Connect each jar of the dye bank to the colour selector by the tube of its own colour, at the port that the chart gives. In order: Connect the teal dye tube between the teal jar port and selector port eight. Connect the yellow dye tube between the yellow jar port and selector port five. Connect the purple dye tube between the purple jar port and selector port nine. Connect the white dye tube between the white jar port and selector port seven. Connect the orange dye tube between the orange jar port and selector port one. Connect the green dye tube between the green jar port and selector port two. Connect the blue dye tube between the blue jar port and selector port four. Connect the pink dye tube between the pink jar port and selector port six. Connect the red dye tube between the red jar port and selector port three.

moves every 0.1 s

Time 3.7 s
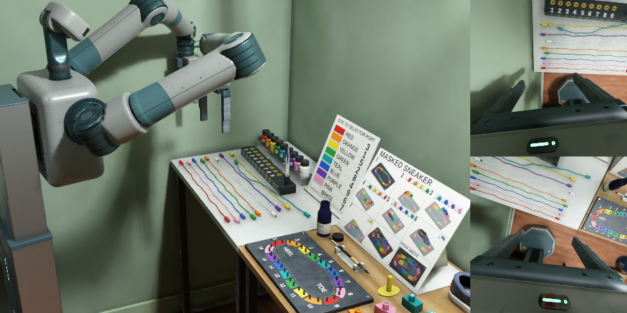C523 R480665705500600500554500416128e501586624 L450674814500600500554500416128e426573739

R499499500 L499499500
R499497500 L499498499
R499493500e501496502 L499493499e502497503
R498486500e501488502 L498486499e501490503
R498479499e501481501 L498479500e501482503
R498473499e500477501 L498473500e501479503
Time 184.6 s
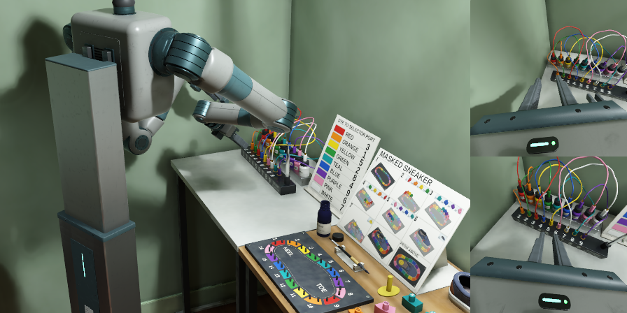C523 R505714786553569549564505423021e533654702 L483679821550570550570500429055e404693750

R490479437502496504540e529499460 L496499478501500499530
R491482444502496504540e524499464 L497499480
R493485452501497503540e519499470 L497500484
R495489466500498502540 L498500489
R496493477500499501525 L498500493
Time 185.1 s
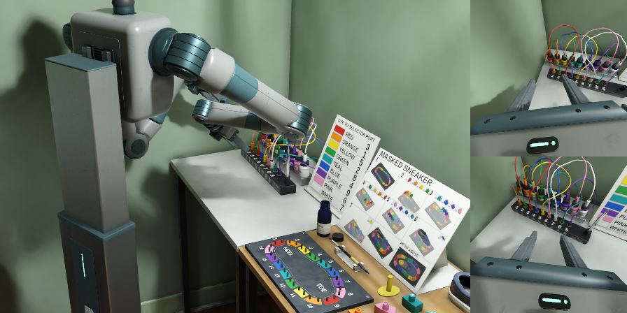C523 R502707765547571553567511427061e543654687 L482679814551570551570500429070e403695744

R497497488500500500500
hold
R499499498
L499499499
hold
hold
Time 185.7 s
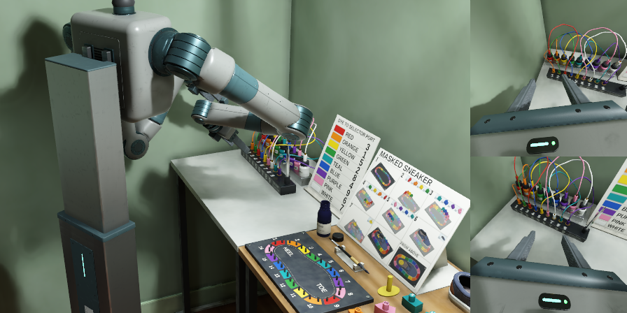C523 R502707763547571553567510427071e544655686 L482679813551570551570500429070e403695744

L499499499
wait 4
R498499500 L498500500
hold
hold
R499500500
hold
hold
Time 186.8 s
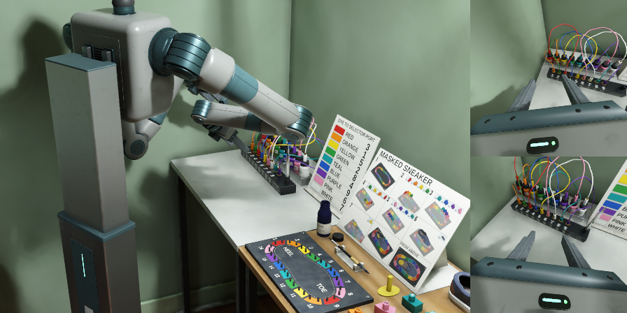C523 R502707763547571553567510427071e543655686 L481679814551570551570500429070e402695744

hold
hold
hold
hold
hold
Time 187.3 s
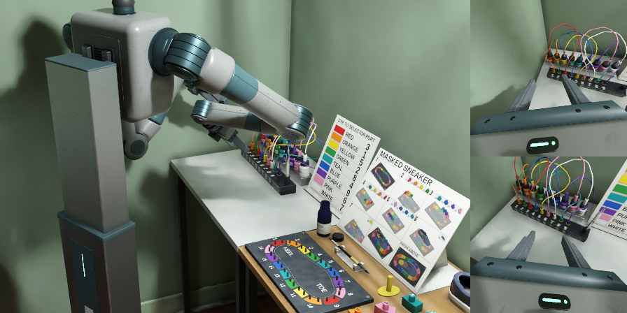C523 R502707763547571553567510427071e543655686 L481679814551570551570500429070e402695744

hold
hold
hold
hold
hold
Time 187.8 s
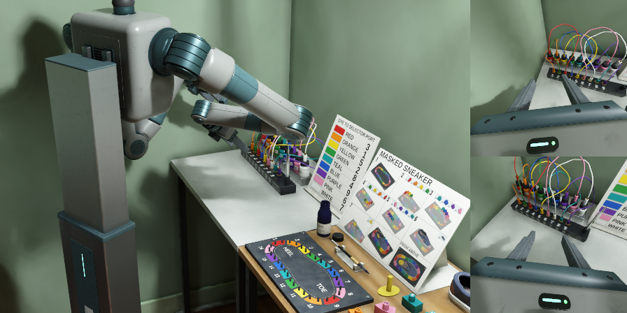C523 R502707763547571553567510427071e543655686 L481679814551570551570500429070e402695744

done
